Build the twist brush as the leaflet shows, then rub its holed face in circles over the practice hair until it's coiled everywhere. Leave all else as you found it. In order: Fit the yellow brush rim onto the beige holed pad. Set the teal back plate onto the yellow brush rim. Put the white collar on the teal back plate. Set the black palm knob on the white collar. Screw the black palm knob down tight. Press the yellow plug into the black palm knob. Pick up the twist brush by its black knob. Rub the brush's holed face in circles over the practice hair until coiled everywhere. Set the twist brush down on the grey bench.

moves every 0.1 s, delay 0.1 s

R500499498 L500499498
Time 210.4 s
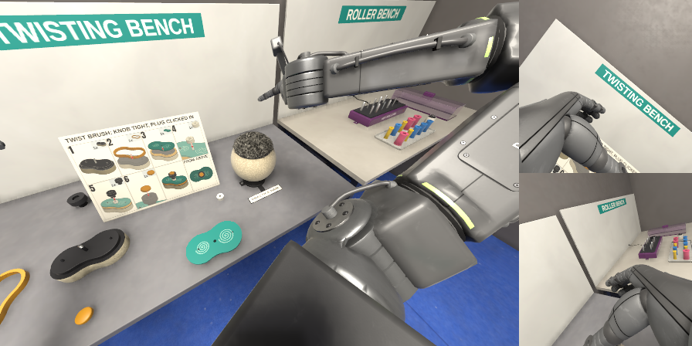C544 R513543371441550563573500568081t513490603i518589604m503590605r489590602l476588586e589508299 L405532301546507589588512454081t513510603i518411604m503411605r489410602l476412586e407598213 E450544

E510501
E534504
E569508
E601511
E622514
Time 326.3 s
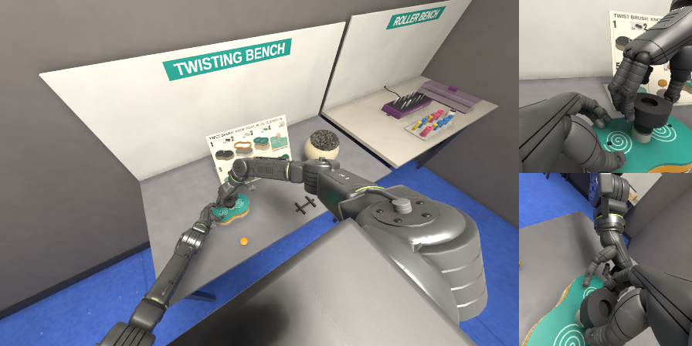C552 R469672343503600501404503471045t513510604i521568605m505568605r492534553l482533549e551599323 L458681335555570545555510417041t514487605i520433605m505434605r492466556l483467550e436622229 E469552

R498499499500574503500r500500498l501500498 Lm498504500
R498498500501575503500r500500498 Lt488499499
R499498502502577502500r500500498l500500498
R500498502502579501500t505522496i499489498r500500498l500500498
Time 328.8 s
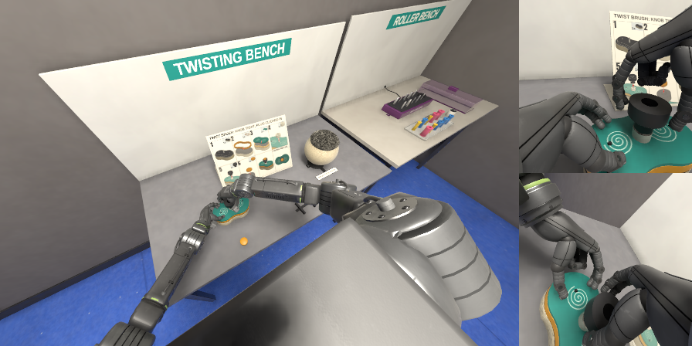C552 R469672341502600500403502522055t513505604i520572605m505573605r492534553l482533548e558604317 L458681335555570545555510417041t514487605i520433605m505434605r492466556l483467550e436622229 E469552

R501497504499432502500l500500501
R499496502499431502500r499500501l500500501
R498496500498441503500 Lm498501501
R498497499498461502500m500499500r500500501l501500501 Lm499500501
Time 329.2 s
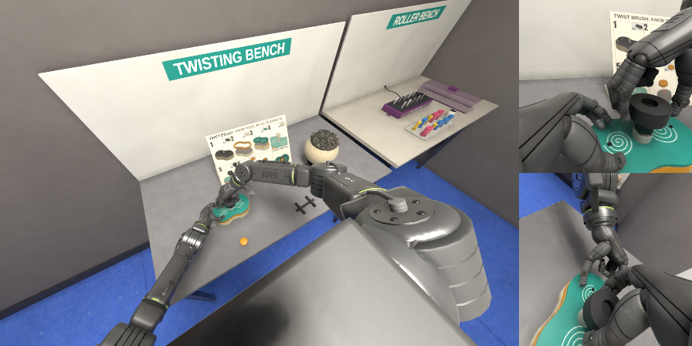C552 R469672342502600501412502452055t513505604i520572605m505573605r492534555l482533549e546600322 L458681335555570545555511417042t514489604i520433605m505435605r492466556l483467550e436623229 E469552

Lt489499500
hold
hold
R500500500500499500500 Lt488499499m498500501
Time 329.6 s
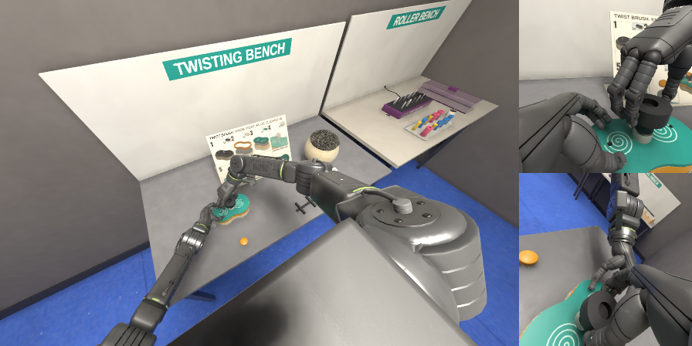C552 R469671342500600500427500432054t513505604i520572605m505573605r492534556l483533550e541599323 L458681335555570545555510417041t514488604i520433605m505434605r492466556l483467550e436622229 E469552

Rt500501500
hold
hold
R500500501500502500500i500494500m500495500 Lm498500501
R500500501500503500500
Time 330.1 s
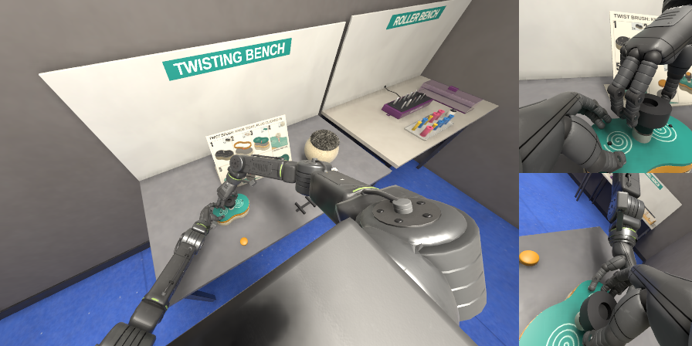C552 R469671342500600500427500432054t513505604i520571605m505572605r492534556l483533550e541599323 L458681335555570545555510417041t514487604i520433605m505434605r492466556l483467550e436622229 E469552

R500500501500505500500m500495500 Lt488500499
R500500501500509500500i500495500m500495500
R500500501500527500500i499500500m500495500
R500501502500548499500t500505500i499498500m500499500e540502497
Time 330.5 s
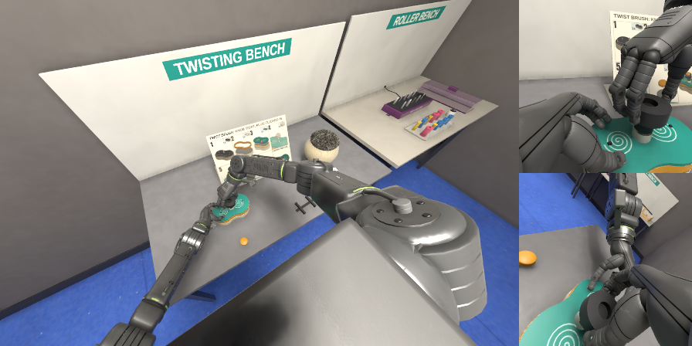C552 R469671342500600500423500437049t513506604i521566605m505567605r492534556l483533550e544600323 L458681335555570545555510417041t514487604i520433605m505434605r492466556l483467550e436622229 E469552

R501501501500564499500t500514499i499494499m500495499r500500498l500500499
R500501500500571500500t501522498i499489499m500491498l500500498e543515481
R499500499500573502500t501522497i499487498m500488497r500500497e532531464
R498500499501575503500t502522497i498485498m500486497l501500498
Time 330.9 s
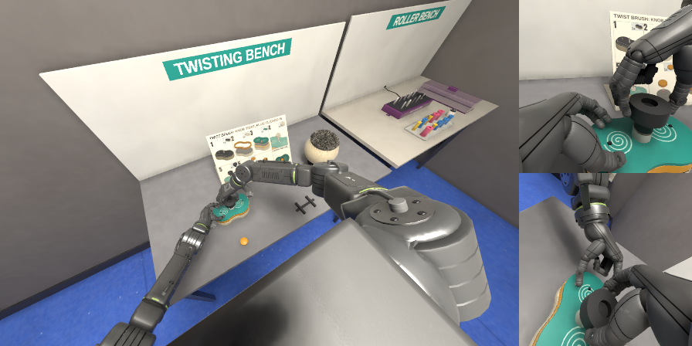C552 R469671342503600500400503496045t511509604i520567605m505567605r492534554l482533549e556603319 L458681335555570545555510417041t514487605i520433605m505434605r492466556l483467550e436622229 E469552

R499499501501578502500r500500498l501500498 Lt488501499
R500499502502579502500t506523496r500500498
R501499502502580501500t507524496i499488498r500500498l500500498 Lm498499500
R501499502502578500500
